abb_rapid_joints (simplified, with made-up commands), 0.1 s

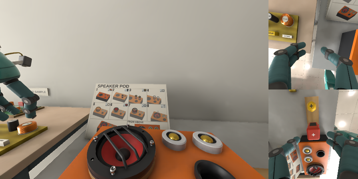R joints 91 91 -67 118 -73 91 49, 380 -312 257, 0 1 -100, -100 0 0, 71, tips 0 -45 146, 12 44 146, -12 44 147. L joints 67 95 -52 133 -97 79 -27, 389 326 199, 29 6 -95, 8 -100 -4, 40, tips 0 29 146, 12 -28 147, -12 -28 147. Torso joints 479. Base. Camera 200 9 292, 98 9 -15, 10 -100 0
T_ROB_R: MoveAbsJ [90.9,91.0,-67.0,118.3,-72.8,91.1,49.3], v10, fine, tool0;
T_ROB_R: g_MoveTo 71.1;
T_ROB_R: Set_thumb [0.0,-44.5,145.9];
T_ROB_R: Set_index [11.5,43.7,146.4];
T_ROB_R: Set_middle [-11.5,43.7,146.8];
T_ROB_L: MoveAbsJ [67.3,95.2,-52.1,133.1,-96.8,79.0,-27.2], v10, fine, tool0;
T_ROB_L: g_MoveTo 39.8;
T_ROB_L: Set_thumb [0.0,29.0,145.7];
T_ROB_L: Set_index [11.5,-27.8,146.8];
T_ROB_L: Set_middle [-11.5,-28.0,146.9];
Set_torso [478.9];
Set_base [0.0,0.0,0.0];

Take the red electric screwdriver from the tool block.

T_ROB_R: MoveAbsJ [88.4,91.1,-69.2,120.1,-75.8,87.0,49.3], v200, fine, tool0;
T_ROB_R: g_MoveTo 71.5;
T_ROB_R: Set_thumb [0.0,-44.8,145.9];
T_ROB_R: Set_index [11.5,44.3,147.1];
T_ROB_R: Set_middle [-11.5,44.0,146.9];
T_ROB_L: MoveAbsJ [67.4,95.4,-52.0,133.2,-96.7,79.0,-27.2], v10, fine, tool0;
T_ROB_L: g_MoveTo 39.9;
T_ROB_L: Set_thumb [0.0,28.4,146.0];
T_ROB_L: Set_index [11.5,-27.9,146.7];
T_ROB_L: Set_middle [-11.5,-28.1,146.8];
Set_base [0.1,-0.1,0.0];
